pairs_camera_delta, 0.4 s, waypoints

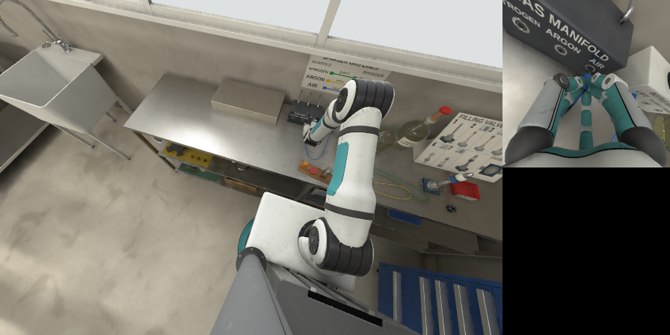R 374 -247 1034, 29 -42 86, 81 58 1, 13, tips 0 -14 147, 14 -4 146, 8 11 147, -9 12 146, -14 -5 147. Base. Camera 908, 0 -40 -92

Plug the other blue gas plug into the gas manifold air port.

position x=+0 y=+0 z=-2 rotation rx=+0.5 ry=+0.1 rz=+0.0 grip=-3 thumb thumb_x=+0 thumb_y=+1 thumb_z=+0 index index_x=+0 index_y=+0 index_z=+0 middle middle_x=+0 middle_y=+0 middle_z=+0 ring ring_x=-1 ring_y=-12 ring_z=-5 little little_x=+6 little_y=+10 little_z=-4 | base forward=+0 left=+0 turn_left=+0.0
